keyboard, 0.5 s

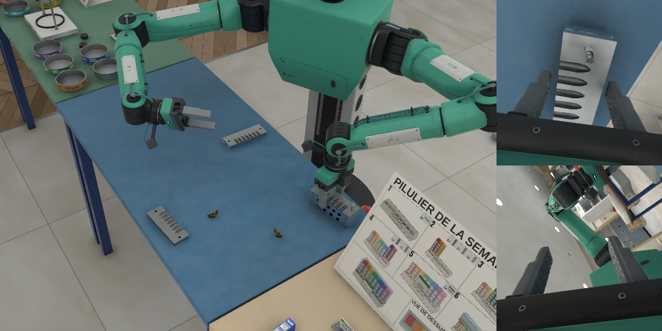R -95 956 1221, 98 1 -22, 10 88 47, 66. L 246 1138 1112, 0 100 0, 72 0 69, 64. Camera 1187, 1 68 74, 100 -1 0

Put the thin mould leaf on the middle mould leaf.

L> a29 r38 w44 e15
